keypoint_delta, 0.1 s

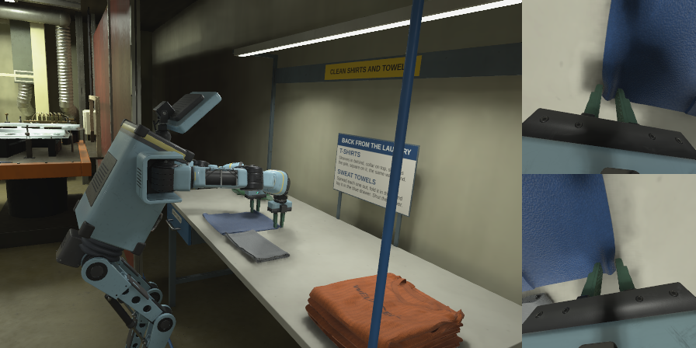R 118 588 1674, 0 100 1, 89 0 45, 25. L -1 588 1896, 1 100 1, -89 1 -46, 24. Base. Camera 1404, 1 20 98, 100 -6 0

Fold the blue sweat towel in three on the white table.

R497505500505500499496500495 L498505498503500503494500499
